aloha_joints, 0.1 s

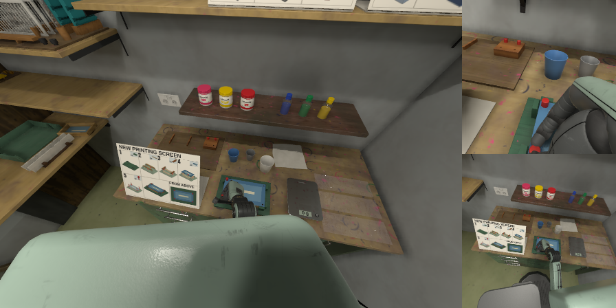R joints -87 -16 133 11 -75 29, 21 398 72, -45 14 -88, 37 93 -4, 0, tips 20 43 149, 21 70 150, 8 53 77, -13 51 68. Torso joints 737. Base. Head 86 52. Camera 35 75 811, 4 62 -78, 100 -7 0
[-1.512, -0.282, 2.320, 0.184, -1.302, 0.514, 0.00, 0.020, 0.043, 0.149, 0.021, 0.070, 0.150, 0.008, 0.053, 0.077, -0.013, 0.051, 0.068, 0.737, 0.000, 0.000, 0.000, 1.499, 0.900]

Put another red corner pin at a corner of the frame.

[-1.513, -0.281, 2.319, 0.184, -1.303, 0.514, 0.00, 0.021, 0.048, 0.148, 0.022, 0.066, 0.149, 0.008, 0.053, 0.077, -0.013, 0.052, 0.068, 0.737, 0.000, 0.000, 0.001, 1.497, 0.900]
